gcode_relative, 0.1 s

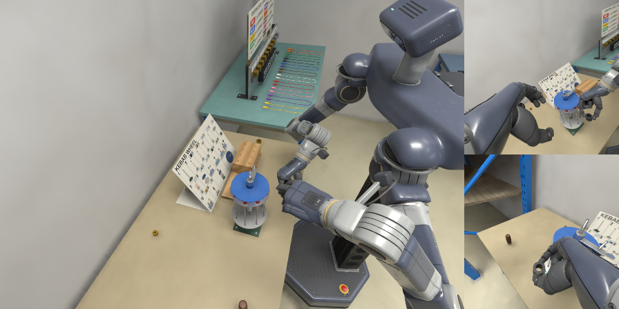R 306 114 1010, -10 49 -87, 98 18 -1, 10, tips 15 30 124, 16 66 125, 7 45 62, -10 43 56, -22 42 51. L 333 292 1237, 0 -42 -91, -79 55 -25, 50, tips 14 -14 124, 24 -79 126, 6 -80 125, -10 -40 66, -21 -39 60. Base. Camera 460 648 1753, 6 -71 -71, -100 -5 -4

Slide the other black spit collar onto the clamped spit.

T1 G91 G1 X4.4 Y-1.9 Z26.2 A0.0 B-0.2 C0.5 S0.0
T2 G91 G1 X0.3 Y0.1 Z-0.1 A0.0 B0.0 C0.0 S50.1
